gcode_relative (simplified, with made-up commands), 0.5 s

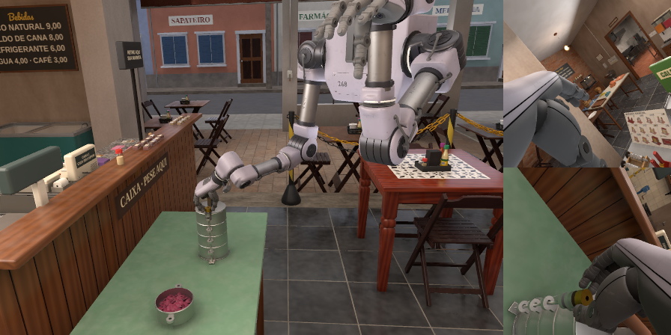R 418 -410 1026, -22 -22 -95, 73 -69 -1, 22, tips 14 28 124, 22 66 125, 5 65 126, -12 43 56, -28 40 51. L 566 291 1588, 57 5 -82, -82 -2 -57, 96, tips 15 12 123, 26 -105 124, 5 -106 125, -16 -106 122, -40 -102 103. Base. Camera 1082 676 1601, -60 -74 -31, -77 64 -3

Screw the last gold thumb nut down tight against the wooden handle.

T1 G91 G1 X-3.4 Y-0.4 Z-0.4 A-0.1 B-0.2 C54.0 S25.1
T1 M100 (thumb) 0.2 -1.3 -0.1
T1 M100 (middle) 0.0 3.1 -0.4
T1 M100 (ring) -0.1 -1.4 4.4
T1 M100 (little) -0.4 -0.3 2.9
